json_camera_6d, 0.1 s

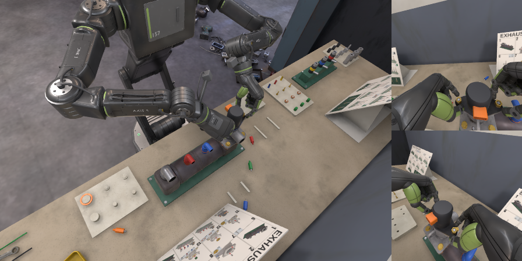R 92 -13 730, 14 14 98, 88 44 -19, 10, tips 15 29 124, 15 65 126, 7 44 74, -10 40 65, -21 39 60. L 172 -65 765, -26 80 54, -88 -43 21, 10, tips 15 -29 124, 15 -65 125, 6 -43 74, -10 -40 65, -21 -39 59. Base. Camera 821, 6 -53 -85
{"right": {"position": [0.092, -0.013, 0.730], "rotation": [0.457, -0.887, 0.066, 0.879, 0.438, -0.190], "gripper": 0.010, "thumb": [0.015, 0.029, 0.124], "index": [0.015, 0.065, 0.126], "middle": [0.007, 0.044, 0.074], "ring": [-0.010, 0.040, 0.065], "little": [-0.021, 0.039, 0.060]}, "left": {"position": [0.172, -0.065, 0.765], "rotation": [-0.400, 0.422, -0.814, -0.879, -0.429, 0.209], "gripper": 0.010, "thumb": [0.015, -0.029, 0.124], "index": [0.015, -0.065, 0.125], "middle": [0.006, -0.043, 0.074], "ring": [-0.010, -0.040, 0.065], "little": [-0.021, -0.039, 0.059]}, "base": [0.000, 0.000, 0.000]}

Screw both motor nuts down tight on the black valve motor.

{"right": {"position": [0.091, -0.013, 0.730], "rotation": [0.394, -0.916, 0.075, 0.911, 0.379, -0.163], "gripper": 0.003, "thumb": [0.015, 0.033, 0.124], "index": [0.015, 0.059, 0.126], "middle": [0.007, 0.043, 0.074], "ring": [-0.010, 0.040, 0.065], "little": [-0.021, 0.039, 0.060]}, "left": {"position": [0.172, -0.064, 0.766], "rotation": [-0.345, 0.457, -0.820, -0.911, -0.374, 0.175], "gripper": 0.004, "thumb": [0.015, -0.034, 0.124], "index": [0.015, -0.062, 0.125], "middle": [0.006, -0.043, 0.074], "ring": [-0.010, -0.040, 0.065], "little": [-0.021, -0.039, 0.059]}, "base": [0.000, 0.000, 0.000]}
